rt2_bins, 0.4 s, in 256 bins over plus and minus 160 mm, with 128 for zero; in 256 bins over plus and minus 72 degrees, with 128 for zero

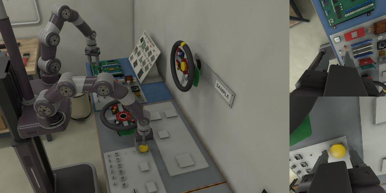R 511 -312 895, 1 1 -100, 100 -9 1, 66. L 333 392 1063, 1 0 -100, 87 -50 1, 46. Base. Camera 247 -1178 1951, 23 76 -61, 96 -28 2

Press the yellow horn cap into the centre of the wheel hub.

0 128 128 128 128 128 128 183 128 128 128 128 128 128 130 128 128 128
